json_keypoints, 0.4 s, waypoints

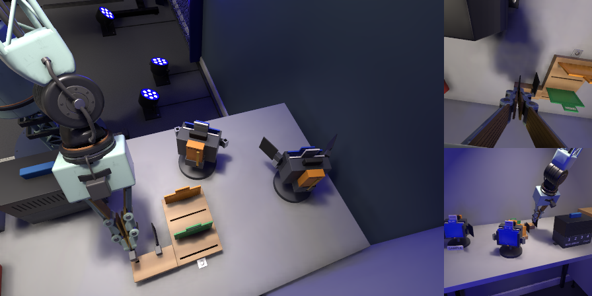R 380 -826 93, 0 -52 -85, 100 1 0, 2. Camera 491 -982 714, 25 44 -86, 94 -34 10
{"arm": {"points": [379.7, -763.9, 195.9, 369.1, -826.3, 93.4, 390.6, -826.2, 93.3]}}

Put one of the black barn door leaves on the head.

{"arm": {"points": [398.6, -755.7, 311.3, 385.6, -817.1, 208.5, 405.6, -818.1, 208.5]}}
